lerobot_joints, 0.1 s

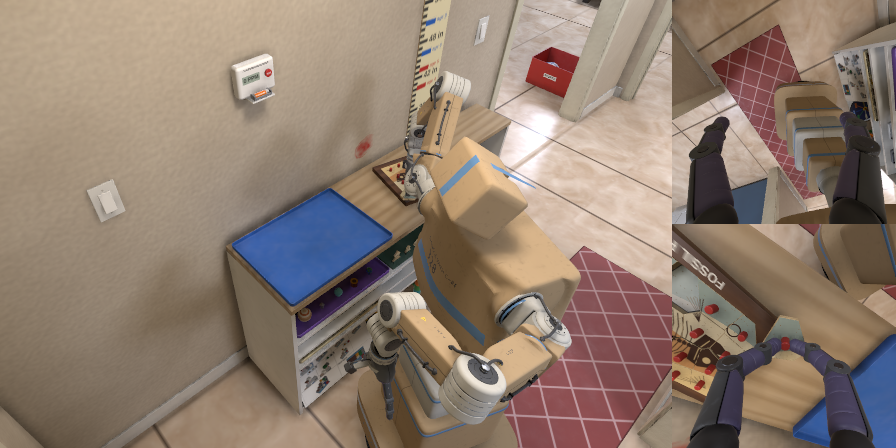R joints 38 149 -115 123 -20 14 12, -81 -582 73, 1 0 -100, 64 77 1, 7, tips 0 -10 145, 0 13 146. L joints 118 25 -97 112 -83 22 -92, 365 160 183, 1 0 -100, 0 -100 0, 126, tips 0 75 146, 0 -74 147. Torso joints 417. Base. Camera 655 655 1286, -24 -67 -70, -95 32 1
{"right_j1.pos": 38.5, "right_j2.pos": 149.0, "right_j3.pos": -114.9, "right_j4.pos": 123.3, "right_j5.pos": -20.1, "right_j6.pos": 13.6, "right_j7.pos": 11.9, "right_grip.pos": 5, "right_thumb_x.pos": 0.0, "right_thumb_y.pos": -10.3, "right_thumb_z.pos": 145.5, "right_index_x.pos": 0.0, "right_index_y.pos": 12.9, "right_index_z.pos": 145.8, "left_j1.pos": 118.4, "left_j2.pos": 24.8, "left_j3.pos": -97.4, "left_j4.pos": 112.4, "left_j5.pos": -83.1, "left_j6.pos": 22.0, "left_j7.pos": -92.4, "left_grip.pos": 100, "left_thumb_x.pos": 0.0, "left_thumb_y.pos": 74.5, "left_thumb_z.pos": 146.0, "left_index_x.pos": 0.0, "left_index_y.pos": -74.0, "left_index_z.pos": 146.6, "t1.pos": 417.4, "forward.pos": 0.0, "left.pos": 0.0, "turn_left.pos": 0.0}

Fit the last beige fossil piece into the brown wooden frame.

{"right_j1.pos": 36.0, "right_j2.pos": 146.4, "right_j3.pos": -124.1, "right_j4.pos": 114.2, "right_j5.pos": -10.5, "right_j6.pos": 20.0, "right_j7.pos": 18.0, "right_grip.pos": 0, "right_thumb_x.pos": 0.0, "right_thumb_y.pos": -1.6, "right_thumb_z.pos": 141.6, "right_index_x.pos": 0.0, "right_index_y.pos": -0.8, "right_index_z.pos": 140.1, "left_j1.pos": 118.4, "left_j2.pos": 24.8, "left_j3.pos": -97.4, "left_j4.pos": 112.5, "left_j5.pos": -83.1, "left_j6.pos": 22.0, "left_j7.pos": -92.3, "left_grip.pos": 100, "left_thumb_x.pos": 0.0, "left_thumb_y.pos": 74.5, "left_thumb_z.pos": 146.0, "left_index_x.pos": 0.0, "left_index_y.pos": -74.0, "left_index_z.pos": 146.6, "t1.pos": 417.9, "forward.pos": 0.0, "left.pos": 0.1, "turn_left.pos": 0.0}
